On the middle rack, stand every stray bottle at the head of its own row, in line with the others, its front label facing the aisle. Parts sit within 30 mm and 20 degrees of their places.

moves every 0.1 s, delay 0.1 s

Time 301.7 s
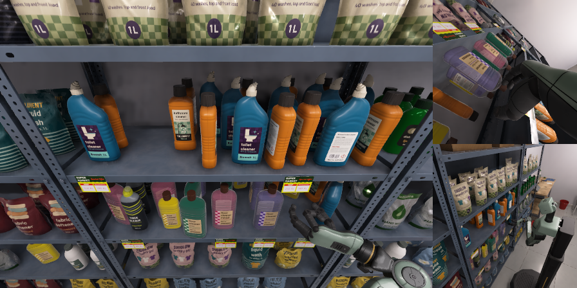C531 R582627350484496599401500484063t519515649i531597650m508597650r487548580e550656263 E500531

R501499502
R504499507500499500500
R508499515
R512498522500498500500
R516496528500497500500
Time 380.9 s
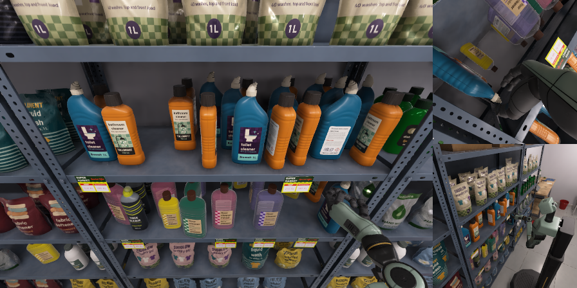C531 R622620357563497578422500563051t520521648i531591650m508591650r487549580e543660260 E500531

R494500515500518500500
R494500515501518500500
R495500515501517500500
R496499514500515500500
R501499513500514500500
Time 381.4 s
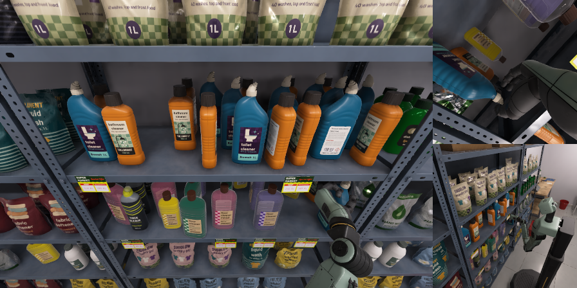C531 R620620364585497553447500585051t520521648i531591650m508591650r487549580e532664263 E500531

R508499512500514499500
R513499511500513499500
R516500509500510500500i499498499
R514499506500507500500t500504500i499495499m500496500
R510500503500504500500t500507500i500492500m500493500
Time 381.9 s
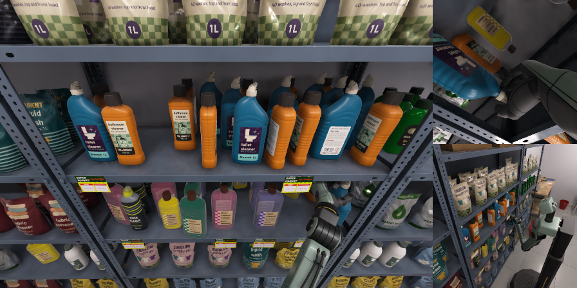C531 R625619370595496530470500595050t520521648i531591650m508591650r487549580e531662270 E500531

R505500502500502500500t500510500m500490500
Rt500511500i500502500m500489500
Rt500510500m500489500
Rt500510500i500504500m500490500
Rt500500499i500496500m500499499
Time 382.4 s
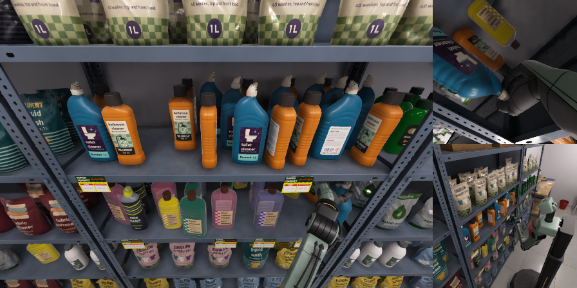C531 R628619371596496527473500596030t520534649i530588650m508579650r487549580e532661271 E500531

Rt501507497i500491499m500496497r500500497
Rt502517493i499486497m500491494r500500496
Rt502523492i499486497m499488495
Rt502520493m499488495r500500497
Rt502521493i499488498m499486495r500500497
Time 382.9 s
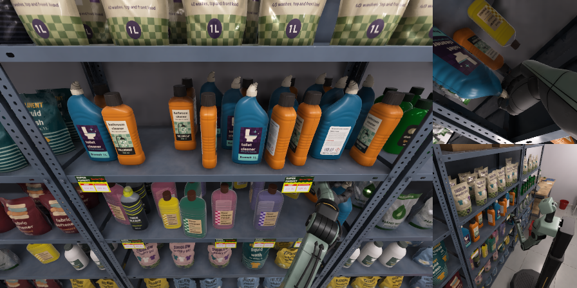C531 R628619371596496527473500596020t520540647i530582649m508577649r487549576e532661272 E500531

Ri499488497r500500497
Rt502522492i499488497m500486495r500501497
Rt502523492i499487497r500501497
R500497500
R500493500i499488497m499486494r500501497
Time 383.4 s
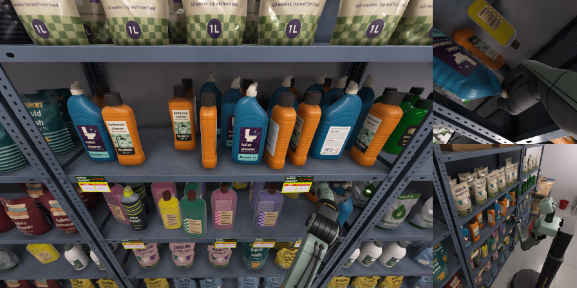C531 R628619371596496526474500596019t520540647i530581649m508576649r487549572e532661272 E500531

R500490499
R500489497
R499489492501499499500t499523491r500501498
R498492488501498500500
R498493484501498500500
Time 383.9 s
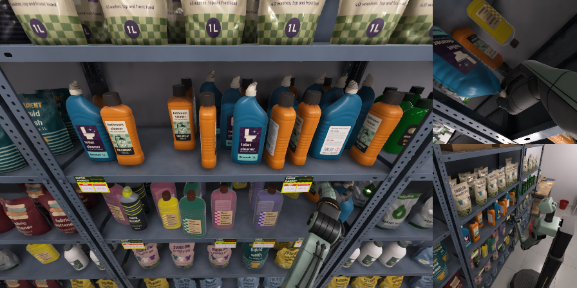C531 R628617369596496527473500596018t523540647i531581650m508574649r487551568e532661271 E500531

R498494481500497499500
R499494476500496499500
R499494473501495500500t497523492m500489496
R498492471501495500500
R497490470500494499500
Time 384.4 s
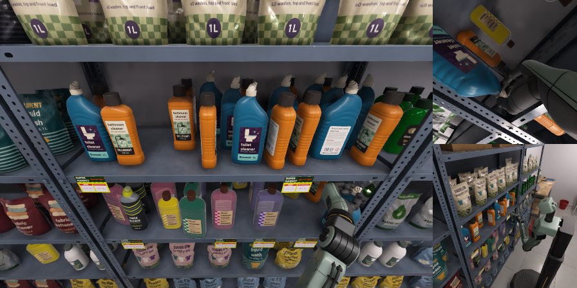C531 R627615358594497534466500594018t523540647i531581650m508574649r487551567e531663264 E500531

R497486470500493499500
R497482471501492500500
R497477473501490500500t497525491i498486497m499486495
R497474475500489500500
R497470476500489500500
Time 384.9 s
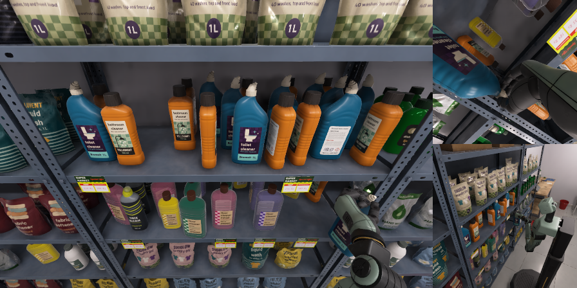C531 R625608343588496548452500588018t522540648i531581650m508574650r487551567e535664257 E500531

R497467478500489500500
R497464480500488500500
R497462481501487500500
R497461482501487500500
R497461484500487500500
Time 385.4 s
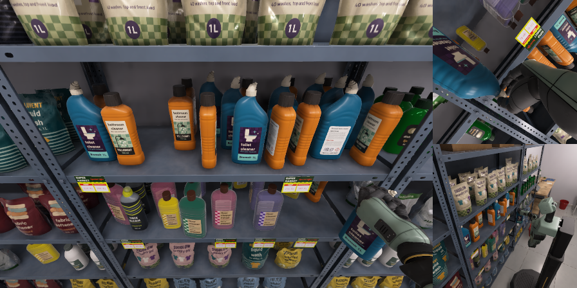C531 R623591331574496567433500575017t521540648i531580650m508574650r487551567e551657255 E500531

R497460487500486501500
R497460488500486501500
R496460490501487500500
R495459492501487500500
R495459495500487500500
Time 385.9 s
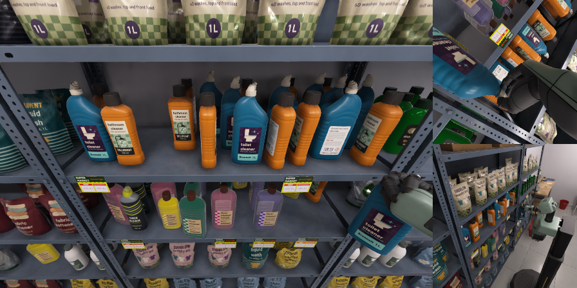C531 R620570325555496583416500555017t521541648i531580650m508574650r487551567e572642252 E500531

R495459497500487500500
R495460499501487500500
R495461501501487500500
R494462505501488500500t496524490m499486493
R493464508501488500500
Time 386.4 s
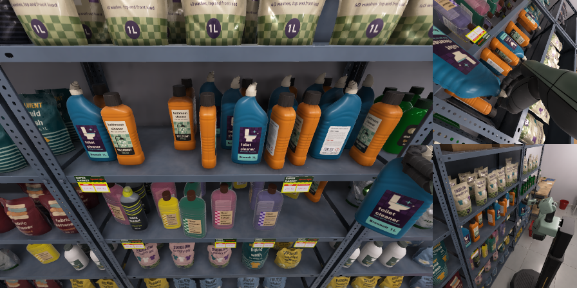C531 R616549324532496595405500532017t521541648i531580650m508574650r487551567e588622253 E500531

R493467510500488500500
R494471512500489500500
R494475516501490500500
R493478519501490500500
R492482523501491500500
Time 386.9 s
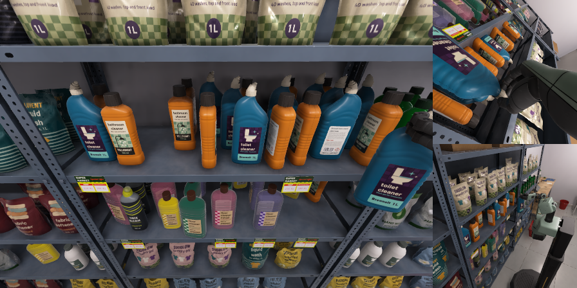C531 R612532331509497600400500509017t521540648i531580650m508574650r487551567e596604261 E500531

R491486526501491499500
R492490527500491499500
R492492527500492500500
R492494524501493500500
R493496522501494500500
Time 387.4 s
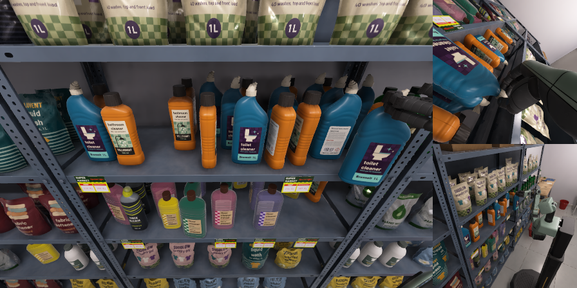C531 R608526346491496600400500491017t520540648i531580650m508574650r487551567e596592273 E500531

R495497518500495500500
R496497514500496500500
R496497509500498500500
R497498505500499500500
hold
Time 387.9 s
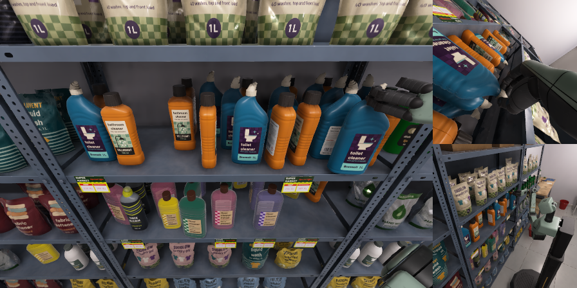C531 R605526355482496598402500482017t520540648i531580650m508574650r487551567e594587281 E500531

hold
hold
R499497499
hold
hold
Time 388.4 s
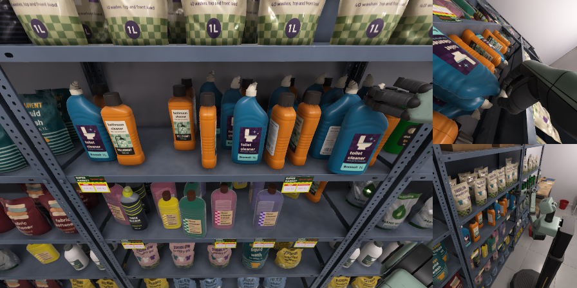C531 R605526356481496598402500481017t520540648i531580650m508574650r487551567e593587281 E500531

hold
hold
hold
R499498500
R499498502501499500500
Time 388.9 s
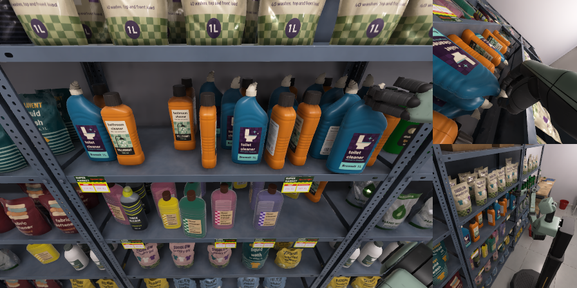C531 R605526356481496598402500481017t520540648i531580650m508574650r487551567e594587281 E500531

R497498504
R496498505500499500500
R495497507500498500500
R495497507
R495497507500498500500
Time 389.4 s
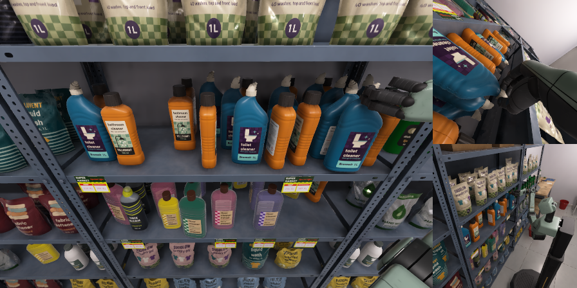C531 R604526359479496598402500479017t520540648i531580650m508574650r487551567e593585283 E500531

R495497507500498500500
R496497507501498500500
R496499506
R497500504
R498501501500500500500
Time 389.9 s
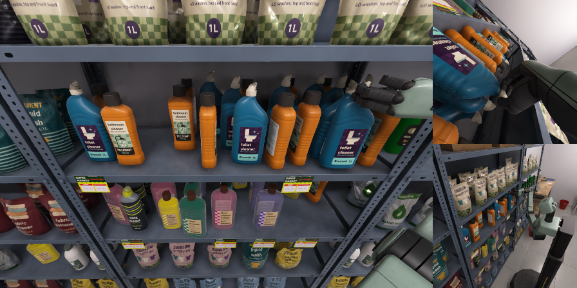C531 R602526364475496597403500475017t520540648i531580650m508574650r487551567e591584286 E500531

R499503500
R499504500
R499503500
R500506500t498518494i499490497m500490496
R504506500t500506498i500497499m500496498
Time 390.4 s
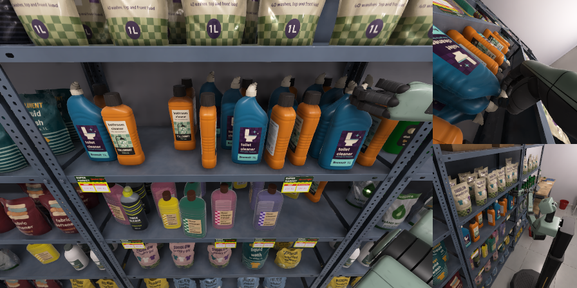C531 R601528364476496597403500476017t519540647i531580650m508573650r487551567e591585287 E500531

R509505500t501500500i500501500m500501500
R508504501t501500500
R504504501i500501500m500501500
Rt500500499i500501500m500501500
Rt500498500i500503500m501503500
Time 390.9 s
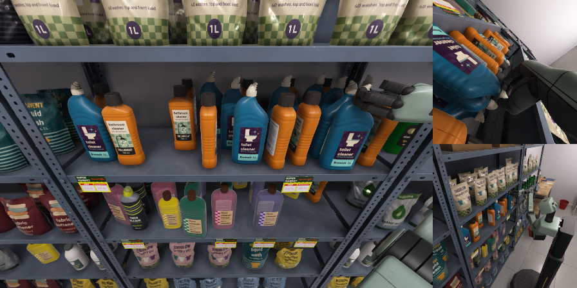C531 R604528364475495597403500475021t520538648i530582650m508576650r487551567e592584287 E500531

Rt500492500i500506499m501509499r500499504
Rt500488501i501510499m501513499r500497507
Rt500486501i501513499m500517499r500498509
Ri501511500m500511500r500499507
Ri500507500m500503500r500500505
